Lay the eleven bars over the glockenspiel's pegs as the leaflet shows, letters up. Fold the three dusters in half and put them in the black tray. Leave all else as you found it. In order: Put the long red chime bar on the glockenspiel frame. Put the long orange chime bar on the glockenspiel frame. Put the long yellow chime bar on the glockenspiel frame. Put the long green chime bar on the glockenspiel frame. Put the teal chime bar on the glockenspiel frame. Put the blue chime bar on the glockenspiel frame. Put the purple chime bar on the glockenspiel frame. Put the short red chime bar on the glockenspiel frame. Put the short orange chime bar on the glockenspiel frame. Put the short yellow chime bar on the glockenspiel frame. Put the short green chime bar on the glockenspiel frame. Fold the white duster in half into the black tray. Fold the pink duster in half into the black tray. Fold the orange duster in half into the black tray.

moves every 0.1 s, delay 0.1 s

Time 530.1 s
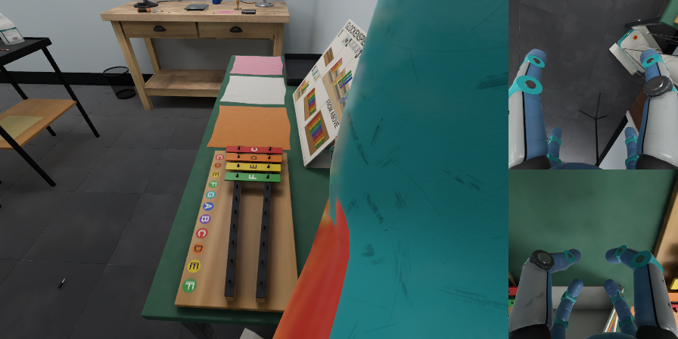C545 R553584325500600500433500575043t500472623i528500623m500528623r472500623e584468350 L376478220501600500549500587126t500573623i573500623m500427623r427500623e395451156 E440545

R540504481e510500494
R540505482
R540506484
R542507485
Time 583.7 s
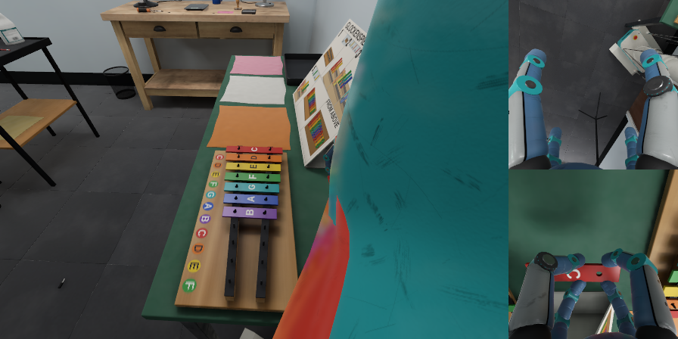C545 R542584324500600500433500575031t500478622i522500622m500522622r478500622e577474354 L376478220501600500549500587126t500573623i573500623m500427623r427500623e395452156 E440545

R459498489
R460498489
R460498488e471523504
R460498487
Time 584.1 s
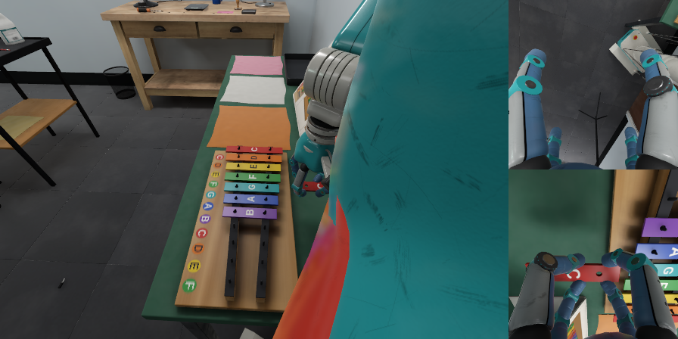C545 R524583320500600500433500575031t500478622i522500622m500522622r478500622e568484356 L376478220501600500549500587126t500573623i573500623m500427623r427500623e395452156 E440545

R460498485
R461499484
R462499481
R464499481
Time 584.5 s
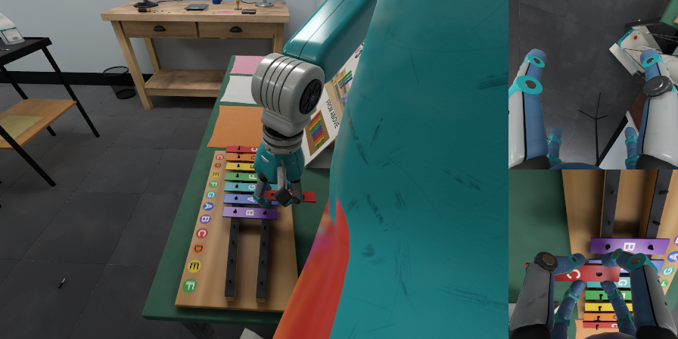C545 R504583312500600500433500575031t500478622i522500622m500522622r478500622e551497355 L376478220501600500549500587126t500573623i573500623m500427623r427500623e395452156 E440545

R470503481
R477506483
R484506487
R490505491
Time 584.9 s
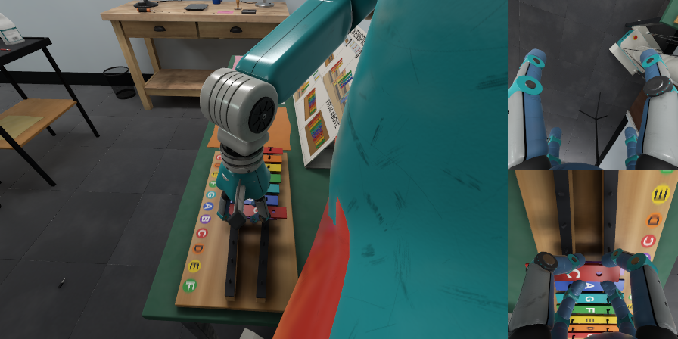C545 R493585305500600500433500575031t500478622i522500622m500522622r478500622e542504352 L376478220501600500549500587126t500573623i573500623m500427623r427500623e395452156 E440545

R495502495
hold
hold
hold
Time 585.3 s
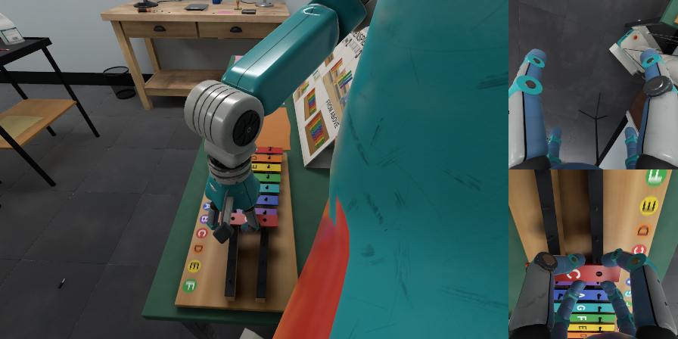C545 R490587303500600500433500575031t500478622i522500622m500522622r478500622e539507351 L376478220501600500549500587126t500573623i573500623m500427623r427500623e395452156 E440545

R501500499
R501503499
R501504499
R501503499
R501502500501499500500
